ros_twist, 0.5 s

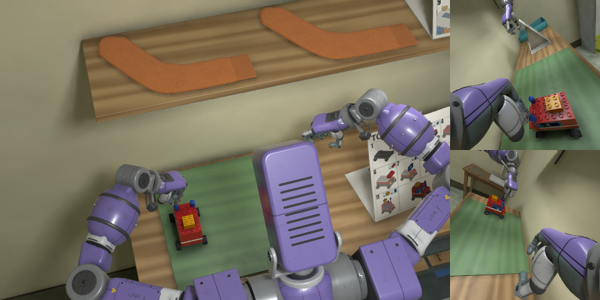R 519 -237 1011, 0 0 -100, 50 87 0, 25, tips 16 19 106, 16 74 108, 6 43 74, -10 40 66. L 500 208 932, 0 0 -100, -35 94 0, 0, tips 21 -44 80, 17 -48 125, 6 -44 74, -10 -40 66. Base. Camera -371 313 2361, 57 -16 -81, -28 -96 0

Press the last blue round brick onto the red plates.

right_twist: {linear: {x: 0.000, y: 0.000, z: 0.000}, angular: {x: 0.00, y: 0.00, z: 0.00}}
right_gripper: {position: 0.025}
right_thumb: {thumb_x: 0.000, thumb_y: 0.000, thumb_z: 0.000}
right_index: {index_x: 0.000, index_y: 0.000, index_z: 0.000}
right_middle: {middle_x: 0.000, middle_y: 0.000, middle_z: 0.000}
right_ring: {ring_x: 0.000, ring_y: 0.000, ring_z: 0.000}
left_twist: {linear: {x: 0.000, y: 0.000, z: 0.026}, angular: {x: 0.00, y: 0.00, z: 0.00}}
left_gripper: {position: 0.000}
left_thumb: {thumb_x: 0.000, thumb_y: 0.000, thumb_z: 0.000}
left_index: {index_x: 0.001, index_y: 0.003, index_z: 0.000}
left_middle: {middle_x: 0.000, middle_y: 0.000, middle_z: 0.000}
left_ring: {ring_x: 0.000, ring_y: 0.000, ring_z: 0.000}
cmd_vel: {linear: {x: 0.000, y: 0.000}, angular: {z: 0.000}}
